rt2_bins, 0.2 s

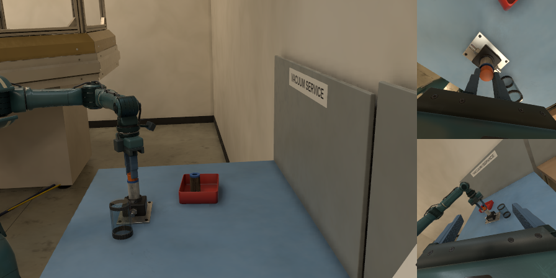R 398 -41 283, 55 83 -8, 74 -54 -40, 110. L 516 343 139, 0 -1 -100, 90 -43 0, 28. Base. Camera 1398 -575 596, -52 81 -27, 84 54 -3

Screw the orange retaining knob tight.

0 128 128 128 128 128 128 0 129 128 128 128 128 47 210 128 128 128
